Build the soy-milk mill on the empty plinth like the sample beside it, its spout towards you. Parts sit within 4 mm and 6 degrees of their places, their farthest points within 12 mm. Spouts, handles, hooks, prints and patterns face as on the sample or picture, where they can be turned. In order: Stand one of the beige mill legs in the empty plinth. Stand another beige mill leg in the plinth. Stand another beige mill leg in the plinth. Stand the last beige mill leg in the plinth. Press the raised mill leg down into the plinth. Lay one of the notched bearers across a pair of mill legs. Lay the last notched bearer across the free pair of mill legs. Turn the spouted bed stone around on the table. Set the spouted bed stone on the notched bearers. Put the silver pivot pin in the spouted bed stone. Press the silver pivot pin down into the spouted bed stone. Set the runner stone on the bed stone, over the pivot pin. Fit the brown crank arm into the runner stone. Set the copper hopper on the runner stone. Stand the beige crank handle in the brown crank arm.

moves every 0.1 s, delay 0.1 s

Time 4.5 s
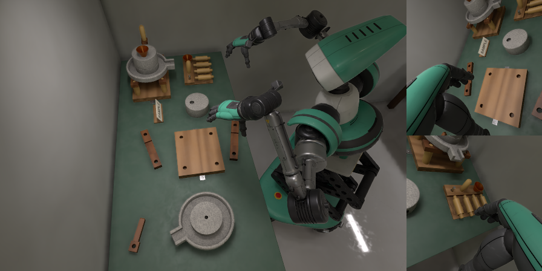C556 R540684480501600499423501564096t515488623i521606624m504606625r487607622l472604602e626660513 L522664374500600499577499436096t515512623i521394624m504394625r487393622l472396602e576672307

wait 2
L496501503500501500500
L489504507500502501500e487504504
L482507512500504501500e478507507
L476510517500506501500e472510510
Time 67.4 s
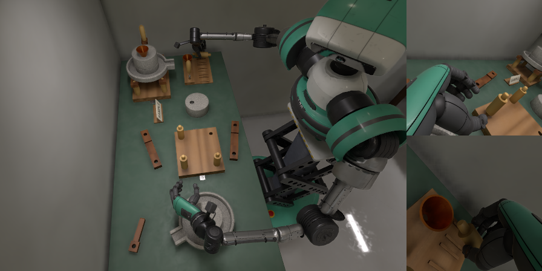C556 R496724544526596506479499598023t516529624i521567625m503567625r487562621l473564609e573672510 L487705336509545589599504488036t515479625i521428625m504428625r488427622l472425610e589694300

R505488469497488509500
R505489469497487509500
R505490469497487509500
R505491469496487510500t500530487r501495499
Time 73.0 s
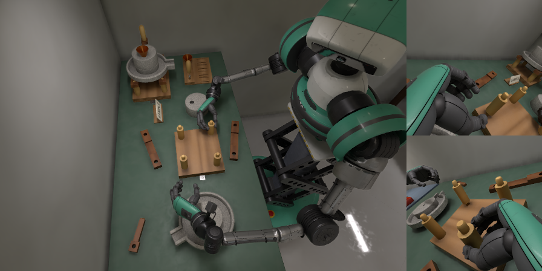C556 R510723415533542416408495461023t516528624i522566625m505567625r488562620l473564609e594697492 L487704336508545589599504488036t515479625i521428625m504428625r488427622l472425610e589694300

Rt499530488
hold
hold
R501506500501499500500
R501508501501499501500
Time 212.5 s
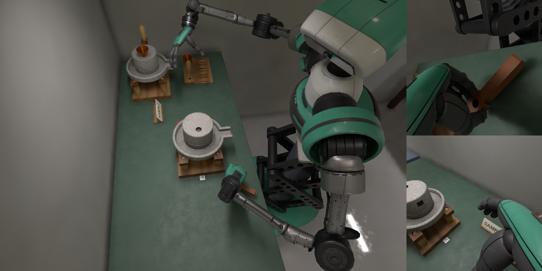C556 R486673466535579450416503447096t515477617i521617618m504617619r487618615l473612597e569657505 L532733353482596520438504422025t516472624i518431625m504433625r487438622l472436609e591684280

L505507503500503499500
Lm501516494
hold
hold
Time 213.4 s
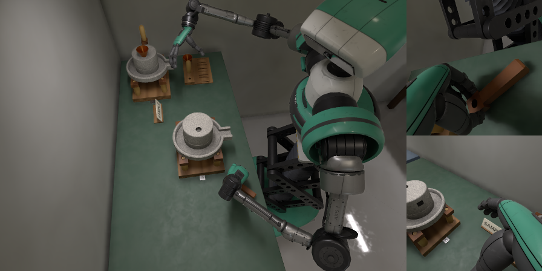C556 R486673466535579450416503447096t515477617i521617618m504617619r487618615l473612597e569657505 L535737354483597519434503425025t513472624i518432625m503431625r487438622l472436609e590685281

hold
hold
Lt502470489i501521493m501513495
Lt501489498i501507499m501505499
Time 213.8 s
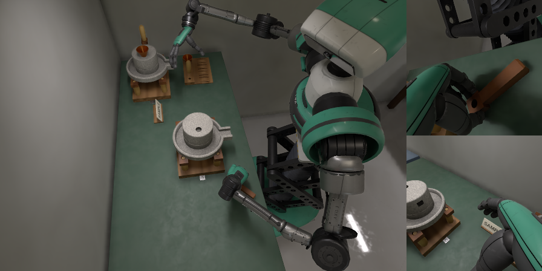C556 R486673466535579450416503447096t515477617i521617618m504617619r487618615l473612597e569657505 L535739354483597518434502425025t513472624i518432625m503431625r487438622l472436609e590686282

Lt500501500i500499500m500499500r500499500l500499500
Li499498500r500498500l500498500
Lt500501500i499498500m500498500r500497500l500497500
Lt500501500i500498500m500498500r500497500l500497500
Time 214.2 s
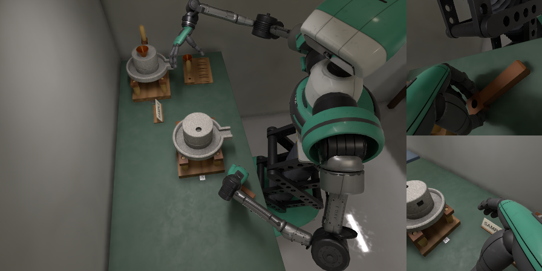C556 R486673466535579450416503447096t515477617i521617618m504617619r487618615l473612597e569657505 L535739354483597518434502425030t513474624i519430626m503430626r487438622l472435609e590686282

Lt501506500i500495500m500495500r500493500l500493500
Lt502508500i502492500m500494500r500489500l500489500
Lt502506500i502492499m500497499
Lt501502500i502494499
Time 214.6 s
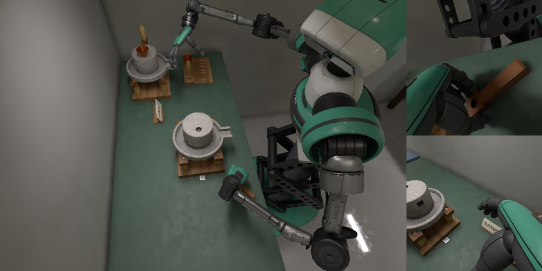C556 R486673466535579450416503447096t515477617i521617618m504617619r487618615l473612597e569657505 L535739354483597518434502425039t514479624i519425625m503425626r487430622l472428609e590686282

Li502498500m500501500
Li501503500
Li500505500
Lt501497500i500501500
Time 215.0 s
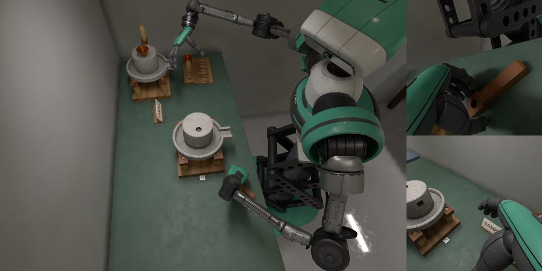C556 R486673466535579450416503447096t515477617i521617618m504617619r487618615l473612597e569657505 L535739354483597518434502425044t514482624i521421625m504425625r487425622l473422609e590686282

Lt501487498i500504500m501504499
Lt502478495i500508499m501506498
Rt500501501i500498501 Lt502479495i499511499m500506499
Rt500504503i500495504m500497502r500498502l499502498 Lt501484496i499509499m500508499r500506500l500507500
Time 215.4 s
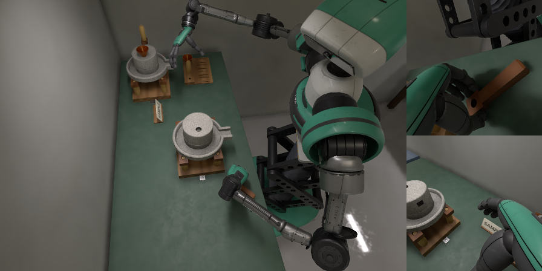C556 R486673466535579450416503447096t515477617i521617618m504617619r487618615l473612597e569657505 L535739354483597518434502425029t515471623i521426625m504427625r487425622l473422609e590686282

Rt500508505i500491506m500493505r500494504l499500500 Li500510498m500510498r500507500
Rt500510505i500490505m500491506r500491505l499496503 Lt501485496i500511498r500507500l500507500
Rm500492504r500491505l499494504 Lt501484495i500511498m500510497r500504500
Lt501483495l500502500
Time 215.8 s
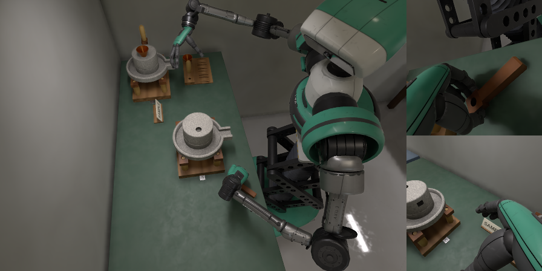C556 R486673466535579450416503447096t515484621i521609623m504611623r487613618l472609599e569657505 L535739354483597518434502425027t516470623i521428625m504428625r487431622l472429609e590686282

Lt501482495
Lr500501500l500501500
hold
Lt499491497i500506499m501507498
Lt498500500i500501500m501504499
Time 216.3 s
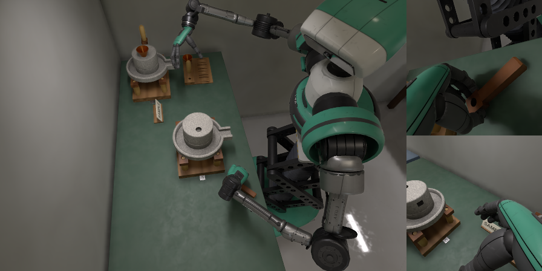C556 R486673466535579450416503447096t515488623i521606624m504607625r487607621l472602604e569657505 L535739354483597518434502425027t516470623i521428625m503429625r487434622l472431609e590686282

Lt499505501i500498500m501503500
hold
hold
Lm500501500
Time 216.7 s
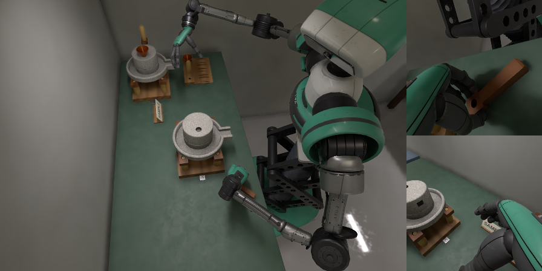C556 R486673466535579450416503447096t515488623i521606624m504607625r487607621l472602604e569657505 L535739354483597518434502425031t515475624i521427625m504430626r487434622l472431609e590686282

Rt500505501i500497501m500498500r500499500l500498501
R501496497t500511501i500489501m500492500r500493500l500493503 L500496500
R503492493501499501500t500515501i500484501m500487500r500488500l500489505 L500489500t500498499i500501500e501500500
R508489482503498502500t500513500i500487500m500487500r500488500l500488503 L499482499500498500500t501486497i500506499m500503499
